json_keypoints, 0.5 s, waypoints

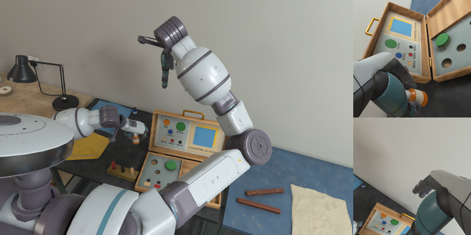R 674 -163 557, 0 0 -100, 100 0 0, 119, tips 21 -14 152, 30 130 154, 6 130 155. L 665 -4 138, 31 15 -94, -48 88 -1, 28, tips 22 -33 153, 30 -82 155, 5 -81 154. Base. Camera -163 -361 1096, 73 13 -67, 25 -97 8
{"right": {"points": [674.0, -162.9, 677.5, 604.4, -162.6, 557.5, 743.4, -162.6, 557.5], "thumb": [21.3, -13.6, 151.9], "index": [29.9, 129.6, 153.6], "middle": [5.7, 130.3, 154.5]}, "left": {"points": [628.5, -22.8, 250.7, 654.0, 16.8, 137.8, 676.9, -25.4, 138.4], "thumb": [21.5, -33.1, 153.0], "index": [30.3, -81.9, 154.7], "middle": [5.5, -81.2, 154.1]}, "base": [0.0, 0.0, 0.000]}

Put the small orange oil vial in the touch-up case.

{"right": {"points": [674.5, -163.6, 676.7, 604.9, -163.2, 556.8, 743.9, -163.3, 556.7]}, "left": {"points": [591.1, -132.6, 233.9, 616.1, -96.2, 121.1, 634.8, -123.8, 121.3], "thumb": [23.1, -46.0, 150.0], "index": [29.9, -72.4, 152.3], "middle": [5.7, -78.0, 152.8]}}
